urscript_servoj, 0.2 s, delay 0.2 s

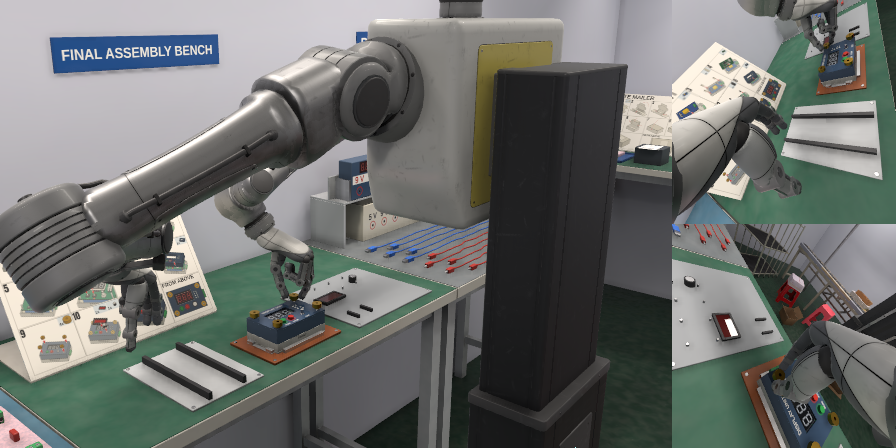R joints 73 22 -94 96 102 -91 -129, 453 -41 877, 0 1 -100, -81 -59 0, 9, tips 16 33 134, 17 67 136, 7 47 69, -11 45 61. L joints 8 73 -40 128 55 -40 2, 462 315 914, 0 0 -100, -64 77 0, 84, tips 11 -1 133, 26 -101 135, 7 -101 135, -11 -43 71. Torso joints 845. Base. Camera -497 898 1418, 64 -72 -28, -75 -66 0
servoj([1.2719, 0.3782, -1.6363, 1.6813, 1.7762, -1.5934, -2.2431]) # right
rq_move(234) # right
set_thumb([0.016, 0.033, 0.134]) # right
set_index([0.017, 0.067, 0.136]) # right
set_middle([0.007, 0.047, 0.069]) # right
set_ring([-0.011, 0.045, 0.061]) # right
servoj([0.1412, 1.2731, -0.6927, 2.2352, 0.9629, -0.7038, 0.0344]) # left
rq_move(49) # left
set_thumb([0.011, -0.001, 0.133]) # left
set_index([0.026, -0.101, 0.135]) # left
set_middle([0.007, -0.101, 0.135]) # left
set_ring([-0.011, -0.043, 0.071]) # left
set_torso([0.845])
set_base([0.000, 0.000, 0.0000])

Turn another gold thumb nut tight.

servoj([1.3216, 0.3196, -1.7380, 1.7522, 1.6321, -1.6643, -2.4922]) # right
rq_move(255) # right
set_thumb([0.017, 0.049, 0.130]) # right
set_index([0.019, 0.051, 0.131]) # right
set_middle([0.007, 0.047, 0.074]) # right
set_ring([-0.011, 0.043, 0.066]) # right
servoj([0.1428, 1.2710, -0.6933, 2.2354, 0.9614, -0.7062, 0.0358]) # left
set_ring([-0.011, -0.043, 0.072]) # left
set_base([0.000, 0.000, -0.0001])
